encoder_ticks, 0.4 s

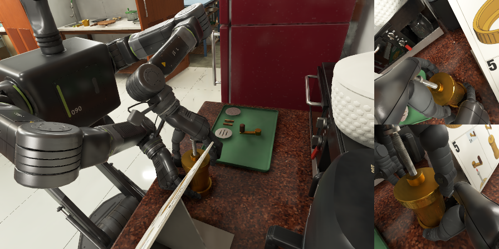R joints 99 7 -120 114 -145 100 15, 489 -7 16, 66 36 -65, 48 -88 0, 47, tips 16 4 125, 15 87 125, 6 45 62, -10 43 56, -22 42 51. L joints 114 13 -103 103 70 -87 107, 492 -3 113, 0 -1 -100, -96 -28 0, 78, tips 15 0 124, 24 -93 125, 6 -93 125, -10 -40 66, -21 -39 60. Torso joints 236. Base. Camera 736 -359 513, -48 67 -57, 85 52 -10
3179,2132,680,3350,400,3186,2222,47,16,4,125,15,87,125,6,45,62,-10,43,56,-22,42,51,3348,2196,873,3216,2847,1058,3265,78,15,0,124,24,-93,125,6,-93,125,-10,-40,66,-21,-39,60,236,0,0,2048

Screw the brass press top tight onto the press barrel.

3179,2132,680,3349,400,3186,2221,32,15,15,125,16,77,125,6,45,62,-10,43,56,-21,41,51,3343,2035,848,2979,3045,834,3634,69,15,-8,124,24,-87,125,6,-86,125,-10,-40,65,-21,-39,60,237,0,0,2048
